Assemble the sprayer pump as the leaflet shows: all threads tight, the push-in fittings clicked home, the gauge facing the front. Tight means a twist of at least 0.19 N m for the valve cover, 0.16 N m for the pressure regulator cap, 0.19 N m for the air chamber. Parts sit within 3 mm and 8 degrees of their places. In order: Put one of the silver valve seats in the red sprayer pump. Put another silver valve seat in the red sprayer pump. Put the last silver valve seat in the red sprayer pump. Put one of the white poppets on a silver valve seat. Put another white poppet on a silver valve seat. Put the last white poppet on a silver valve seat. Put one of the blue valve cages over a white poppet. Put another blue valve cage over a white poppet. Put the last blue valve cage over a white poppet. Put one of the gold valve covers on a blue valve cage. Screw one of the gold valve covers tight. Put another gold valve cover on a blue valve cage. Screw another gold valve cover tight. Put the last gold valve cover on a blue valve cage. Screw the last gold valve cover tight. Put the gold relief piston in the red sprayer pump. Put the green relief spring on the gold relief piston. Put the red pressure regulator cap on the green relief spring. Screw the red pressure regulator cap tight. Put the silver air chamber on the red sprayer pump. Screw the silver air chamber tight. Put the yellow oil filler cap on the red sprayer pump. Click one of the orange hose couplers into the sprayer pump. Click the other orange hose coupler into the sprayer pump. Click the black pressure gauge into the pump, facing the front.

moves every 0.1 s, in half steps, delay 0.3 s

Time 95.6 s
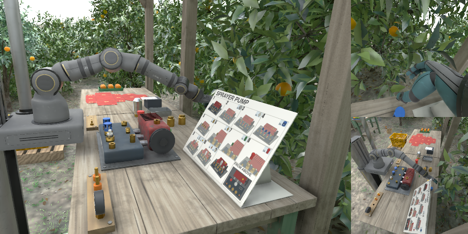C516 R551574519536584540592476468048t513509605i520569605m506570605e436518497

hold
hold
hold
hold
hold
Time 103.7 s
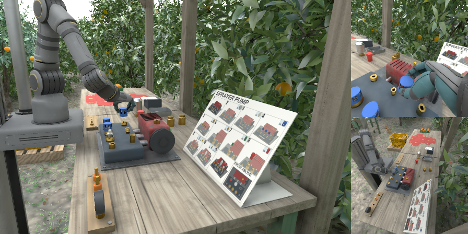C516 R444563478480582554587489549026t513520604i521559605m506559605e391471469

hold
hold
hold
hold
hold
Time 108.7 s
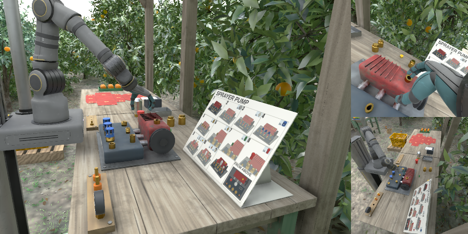C516 R471559490491596528597502525059t513504604i520575606m505575606e388469478

R637530553473520501500
R638538547473518501500
R637544543474516503500
R633548538474514503500
R632552534480512503500
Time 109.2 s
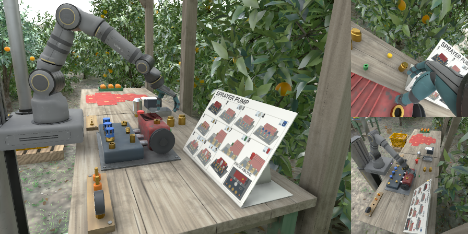C516 R498563500491599512599508510059t513504604i520575606m505575606e408477485

R628554528486508502500
R615552524
R596548517
R563536509
hold
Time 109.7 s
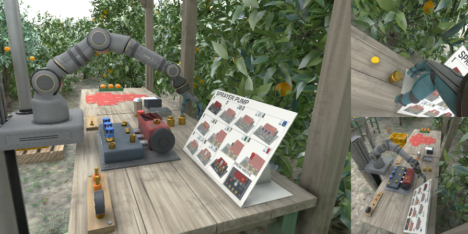C516 R523572507489599501599511501059t513504604i520575606m505575606e428498496

hold
hold
hold
hold
hold
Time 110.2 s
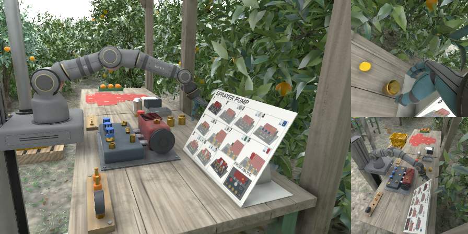C516 R531576509490599501599510501059t513504604i520575606m505575606e434510496

hold
R499500498
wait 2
R499524498
R500550500498500501500
R500572500
R502578501
R502574501
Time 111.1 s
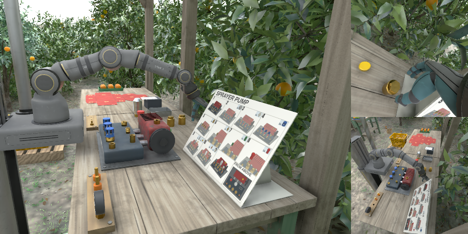C516 R531578509490599500599510501059t513504604i520575606m505575606e435511496

R501564502
R500542500
hold
hold
R500502500
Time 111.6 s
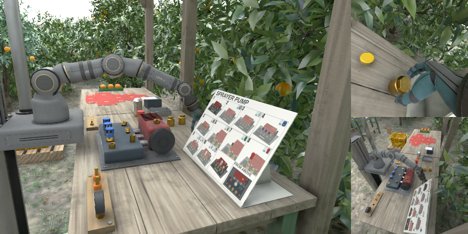C516 R532593509489599499599511501059t513504604i520575606m505575606e437519497

hold
hold
Rt500503500i500498500m500497500
Rt500506500i500496500m500495500
hold
Rt500505500i500496500m500495500
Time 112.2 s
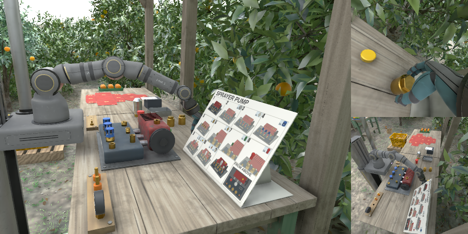C516 R532594509489599500599511501058t513504604i520575606m505575606e437520497

Rt500505500i500496500m500495500
Ri500496500m500495500
Rt500504500i500496500m500495500
Rt500504500i500495500m500494500
Rt500499500i500495500m500499500
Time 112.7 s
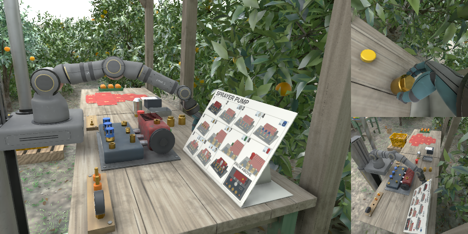C516 R532594509489599500599511501044t513512604i520569606m505567606e437520497

Ri500495500
Rt500506500i500498500m500496499
Rt501518497i500494499m500491497
Rt501522496i499493499m500489497
Ri499492498
R499494498t501521495i499490498m500489497
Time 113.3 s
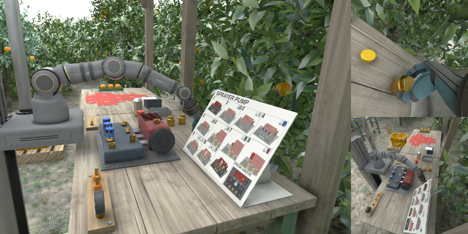C516 R532594509489599500599511501039t513512605i520564606m505564605e437520497

R496476499t501522495m500488497
R489452499
R473430499499496498500t501523494i499489498m500487496
R451418497500492500500t502526493i498488497m500486495
R429416493500486500500t502528492i498487497m500485495
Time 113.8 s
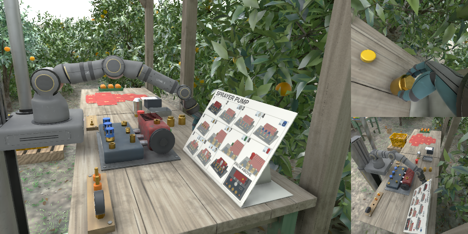C516 R531592509489599500599511501037t513514604i520564605m505563606e436517497

R420422489500484500500
R435446489500486500500
hold
R484488496
R496494499
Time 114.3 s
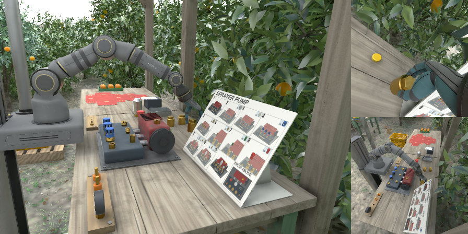C516 R519577508491600499599510508036t513515604i520563605m505563605e427496495

hold
hold
hold
B498507500
B495518500
B491531500
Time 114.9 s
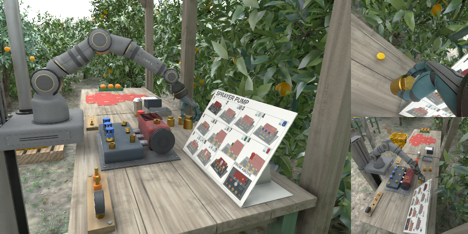C516 R517576507490599498599510510036t513515604i520563605m505563605e425494494

B488542500
B485551499
B483557499
B483560500
B483559500
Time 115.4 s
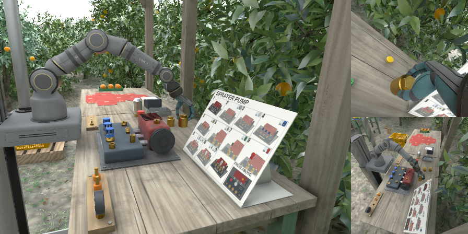C516 R508576519490599499599510510036t513515604i520563605m505563605e414494509

B484555500
B486549500
B488540500
B491529500
B495516500
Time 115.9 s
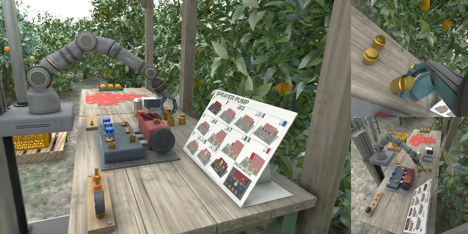C516 R489576546490599498599510510036t513515604i520563605m505563605e395494535

B499509500
B501515500
B502530500
B503543500
B503547500
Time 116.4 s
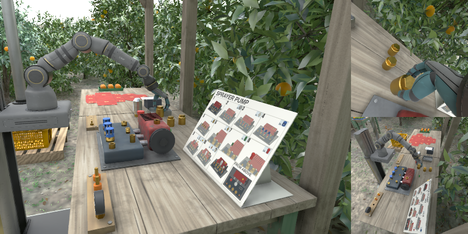C516 R482576555490599499599510510036t513515604i520563605m505563605e390494544

B503542500
B502530500
hold
hold
hold
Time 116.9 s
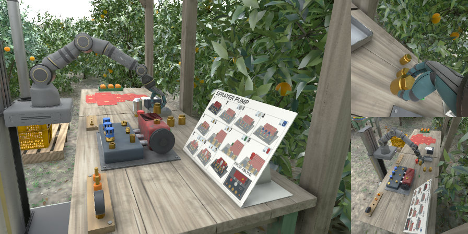C516 R475576577490599498599510510036t513515604i520563605m505563605e383494565

hold
hold
hold
hold
R489478484
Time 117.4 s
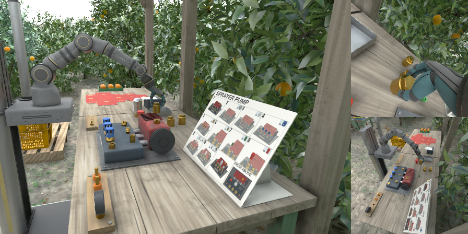C516 R475576577490599498599510510036t513515604i520563605m505563605e383494565

R474458468
R454444440
R438444420
R427450404500498500500
R421456397501494502500
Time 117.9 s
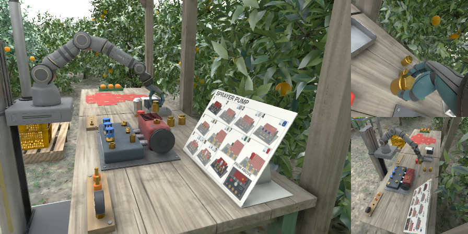C516 R471570572490600498599510510036t513515604i520563605m505563605e380489562

R420462392501490502500
R419468390501488502500
R419474388500484500500
R419480388500480500500
R418486386500476500500
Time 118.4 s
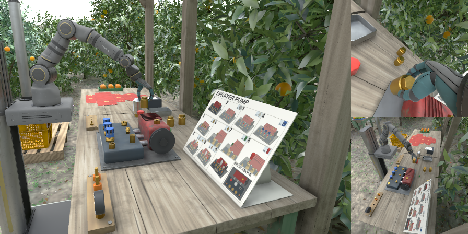C516 R457563553490600498599510514036t513515604i520563605m505563605e367477551

R418490386501474502500
R420494385501470502500
R422498385501468502500
R422504385500466500500
R425508388498466501500
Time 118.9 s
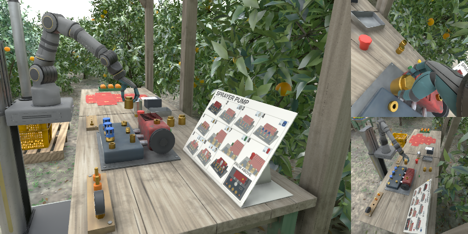C516 R441560531490599497595510529036t513515604i520563605m505563605e356473541

R433514400498472501500
R445516416498478501500
R463514444
R481508470
hold
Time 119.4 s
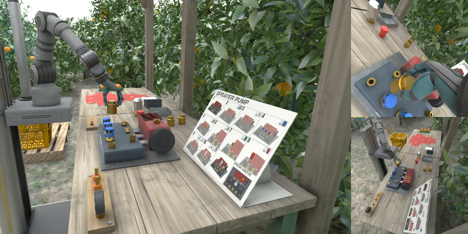C516 R426562509491599495587510548036t513515604i520563605m505563605e353473534

hold
hold
hold
hold
hold
R503498503
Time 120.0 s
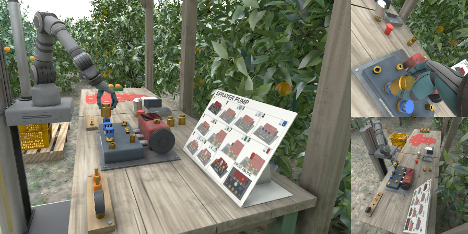C516 R424563505491599494586511550036t513515604i520563605m505563605e354474533

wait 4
R499502502501500496500
R495506504502500491500
R495510504t503528492
R497514503
R501518502
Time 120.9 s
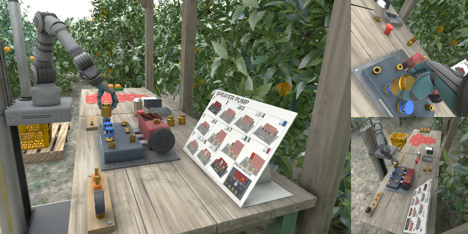C516 R424563506492600495586510551036t513515604i520563605m505563605e353474533

R501524502
R500528500
R500530500
R500530500
R500528500
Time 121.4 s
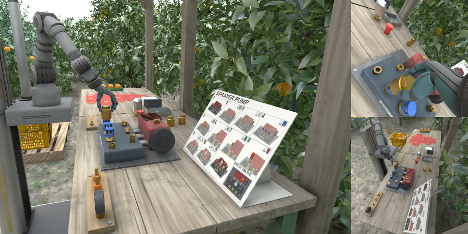C516 R423568506495600495586507551036t514515605i520564605m505563605e354474531

R501530502
R500528500
hold
R500510500
hold
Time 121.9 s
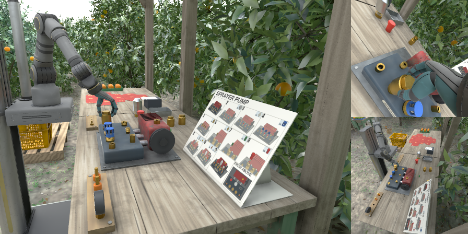C516 R423573506495600495586507551036t514515605i520564605m505563605e356476529

hold
hold
R502502501501530504500
R502502501502564508500
R502502501502600508500
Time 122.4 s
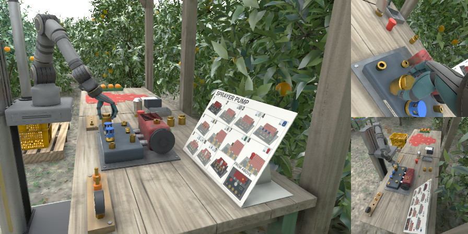C516 R423575506495600495586507550036t514515605i520564605m505563605e356477528

R502500499502622506500
R500502500501620504500
R500502500500608500500
R500502500500596500500
R500502500500590500500
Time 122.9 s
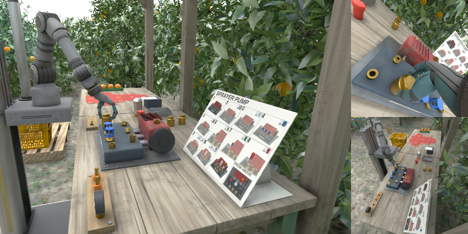C516 R423575506489599501599511492036t514514605i520563605m505563605e354473536

R501502502500586500500e538508591
R501500502500586500500
R500500500498590501500e549528607
R500500500498606501500
R500500500496624501500
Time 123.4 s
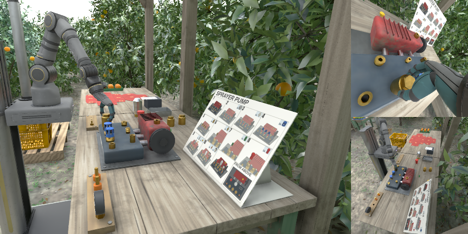C516 R423575506492599508576511436036t513514605i520563605m505563605e359473551

R500498500496638501500t501528492i499488498
R501498502496644501500
R501498502498646501500
R501500502498648501500
R499500502500648500500
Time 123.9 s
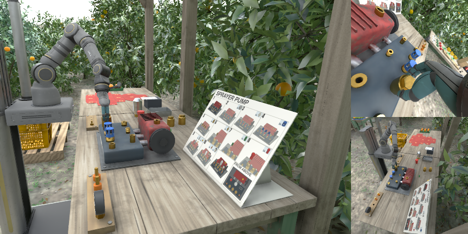C516 R423575506500599511504511401036t513514605i520563605m506563605e372487575

R499500502500648500500
R499500502500648500500
R499500504500648500500
R499500504502648499500t504528492m499485496
R501500504502638499500
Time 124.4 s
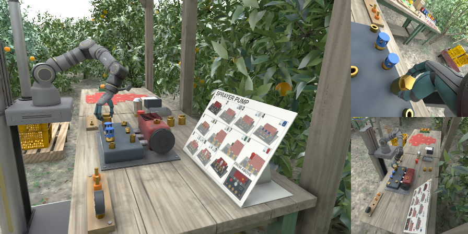C516 R423575506510599504413510452036t512514605i520563605m506564605e386504575

R501500502502598501500
hold
R501500502502522499500
hold
hold
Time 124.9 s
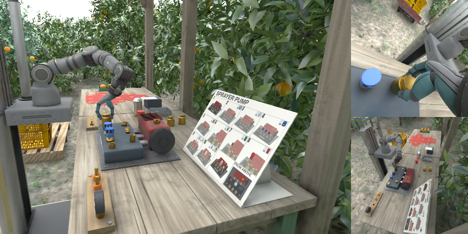C516 R423575506509600497403510521036t513514605i521563605m505563605e393510561

R500500500
Rt502521495i499491498m500490497
R500500500500496500500t501506500i500497500m500497500
R500500500500494500500t500499500i500501500m500501500
R500500500499490498500t500499500i500502500m500501500
R500502500499484498500t500499500i500502500m500502500
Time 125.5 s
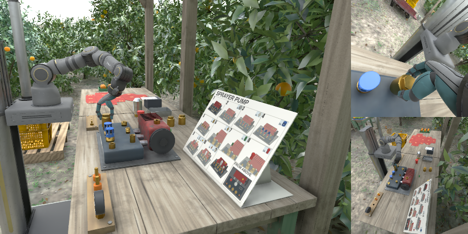C516 R423576506510600498403510523037t513514605i521563605m505563605e393510561

R500500500500466500500t500498500i500503500m500502500
R501500498500442500500t500494499i500506500m500506500
R501498498500408500500t499493499i499506500m500507500
R501498498500382500500t500496500m501505500e466472572
R501496498498362501500t500499500
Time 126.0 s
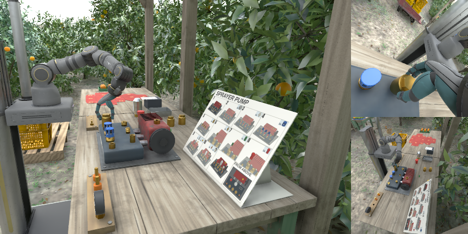C516 R423576506510599499401510506044t513510605i521567605m505567605e392509564

R501496498498354501500
R501496498498352501500t500501500
R502496499499352502500
R502498499499350502500
R504500501498350501500
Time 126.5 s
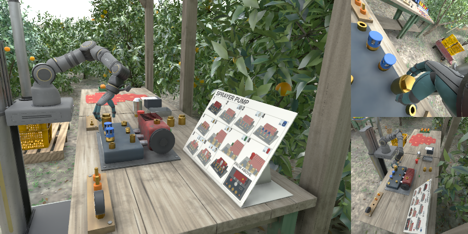C516 R423575506508599508434511426053t513506604i520572605m506571605e383500577

R504502501498350501500
R502502501500356500500
R502500501498376499500
R504496501499398498500
R504496501499414498500
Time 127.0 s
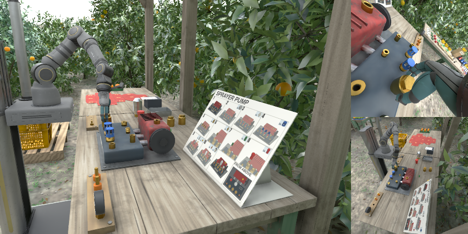C516 R423576506496599511528512405052t513507604i520572605m506571605e369482570

R504496501499422498500
R504494499499426498500
R504494499499430498500
R502494499499432498500
R502494501499434498500
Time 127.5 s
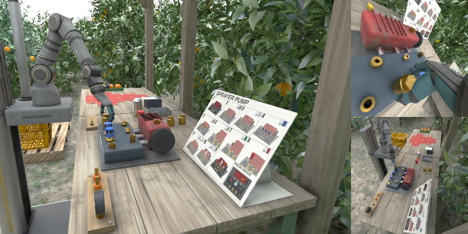C516 R423576506491599507579512440052t513507604i520572605m506571605e358473548

R502496501499418498500
R503496503501392498500
R505496503501370498500e493528417
R504496501503356497500
R502498501501352498500
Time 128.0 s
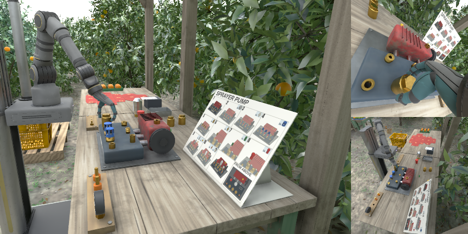C516 R423576507488599500599512498052t513507604i520572605m506571605e352473533

R499500502501350498500
R496500501502350499500
R496500501500350500500
R496500499500352500500
R496500499500352500500
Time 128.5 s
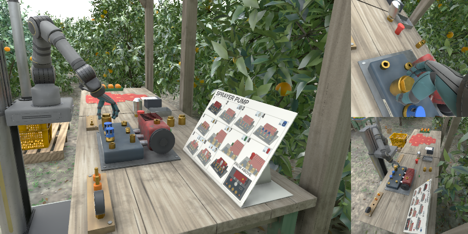C516 R424575507493599492562510577052t513507604i520572605m506571605e356482518

R496500499501352502500
R498500499501352502500
R498500499499352502500
R498500499499352502500
R498500501499380502500
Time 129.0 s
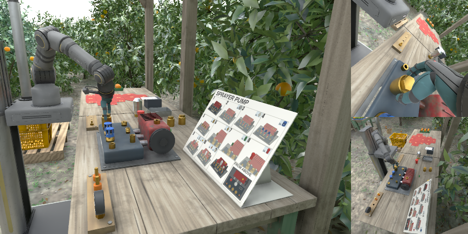C516 R423575507504599490466510593052t513507604i520572605m506571605e367493513

R501498502501424502500
hold
hold
hold
hold
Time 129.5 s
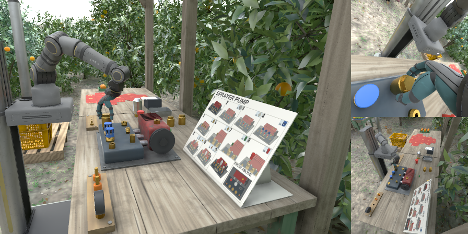C516 R423575506509599495412510547052t513507604i520572605m506571605e373497515

R500500500t500501500m500499500
Rt500505500i500495500m500495500
hold
Rt500505500i500495500m500495500
Rt500505500i500495500m500495500
Ri500495500m500495500
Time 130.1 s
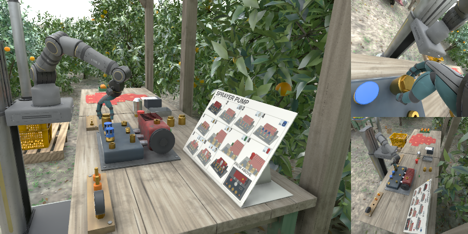C516 R423575506509600495411510545046t513510604i520568605m506568605e373497516

Rt500499500i500495500m500495500
Rt500501500i500499500m500499500
Rt500512498i499495499m500495498
Rt501524495i499491498m499491497
Rt502529493i499487497m499488496
R501500502499520498500t502527493
R501500502499550498500t502528493i499486497m500486496
R501500502499586498500
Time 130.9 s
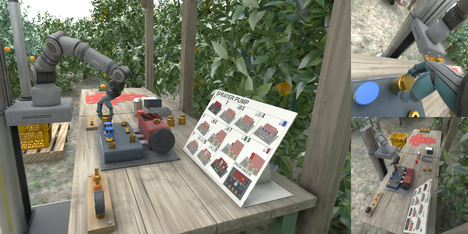C516 R423575506509600495412510546037t513513604i520563605m505563605e373497516

R502500501499618498500i498486497
R502500501500640500500t503528492
R504498501500650500500
R504498501500654500500
R504498499500654500500
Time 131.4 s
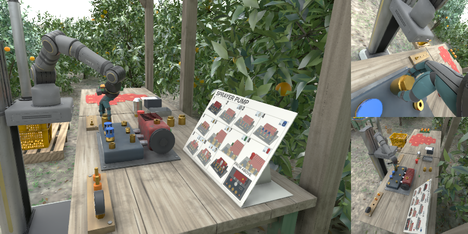C516 R423575507505599490451511586036t512513604i520562605m505562605e369494513

R504498499500656500500
R504498499500656500500
R503498497500656500500
R503498497500654500500
R501500498500654500500
